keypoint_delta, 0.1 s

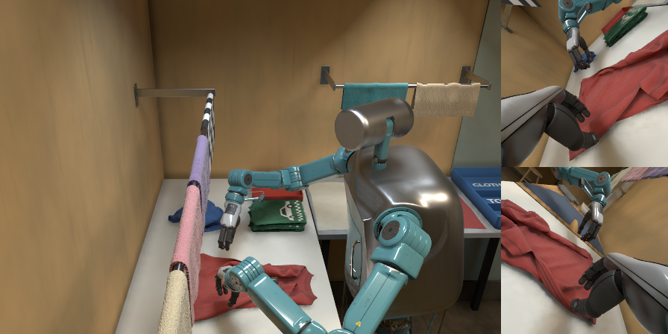R -72 907 1241, -12 99 -10, -30 -14 -94, 30, tips 15 24 124, 21 69 125, 4 69 125. L -64 914 994, -13 99 9, 43 14 -89, 32, tips 15 -23 124, 21 -70 125, 4 -70 126. Base. Camera 986, 0 45 89, 100 0 0

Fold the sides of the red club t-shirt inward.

R484502498489499499502501505t500501500i500500500m500500500 L482500501490500491501500505t499500500i500500500m500500500 B500500500
